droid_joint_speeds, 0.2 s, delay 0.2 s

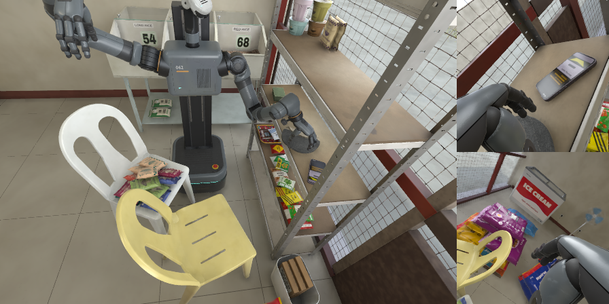R joints 126 93 -71 81 -79 104 -161, 449 -302 1245, 0 0 -100, 100 0 0, 96, tips 17 -13 122, 29 106 123, 6 107 125, -18 107 121. L joints 10 23 16 117 -7 -107 43, 472 494 799, 1 1 -100, -49 -87 -1, 78, tips 17 -1 124, 28 -94 125, 6 -97 125, -17 -97 121. Torso joints 470. Camera 1162 8 1525, -67 13 -73, 13 99 6

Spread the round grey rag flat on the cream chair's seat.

[0.00, -0.01, 0.00, -0.01, 0.00, 0.00, 0.00, 0.00, 0.000, 0.000, 0.000, 0.000, 0.000, 0.000, 0.000, 0.000, 0.000, 0.000, 0.000, 0.000, -0.35, -0.18, 0.06, 0.39, 0.01, -0.02, -0.10, 0.17, 0.000, 0.047, -0.004, -0.001, -0.019, 0.000, 0.000, -0.007, 0.000, 0.000, 0.000, 0.000, -0.001]
